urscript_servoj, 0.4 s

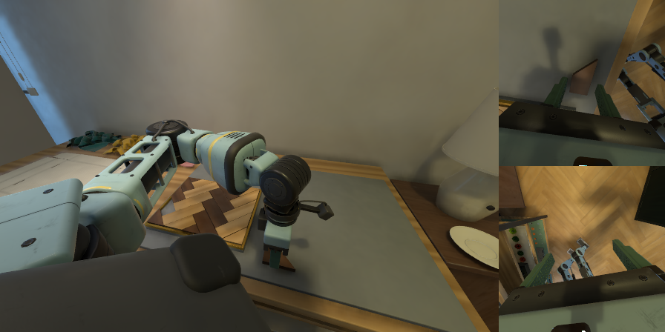R joints 143 96 -89 139 -73 108 -100, 286 -401 148, 1 -1 -100, -57 -82 0, 110. L joints 119 62 -89 135 91 -90 22, 373 245 52, 0 -1 -100, -77 -63 0, 53. Torso joints 383. Base. Head 55 32. Camera 174 74 447, 49 69 -53, 82 -57 0
servoj([2.4928, 1.6815, -1.5480, 2.4288, -1.2723, 1.8874, -1.7398]) # right
rq_move(0) # right
servoj([2.0812, 1.0777, -1.5561, 2.3475, 1.5861, -1.5771, 0.3853]) # left
rq_move(132) # left
set_torso([0.383])
set_base([0.000, 0.000, 0.0000])
set_head([0.9613, 0.5594])

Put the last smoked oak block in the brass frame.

servoj([2.4948, 1.6807, -1.5454, 2.4284, -1.2696, 1.8897, -1.7388]) # right
servoj([2.0786, 1.0806, -1.6116, 2.3494, 1.5432, -1.5361, 0.3845]) # left
set_torso([0.382])
set_base([0.000, 0.000, -0.0001])
set_head([0.9593, 0.5593])
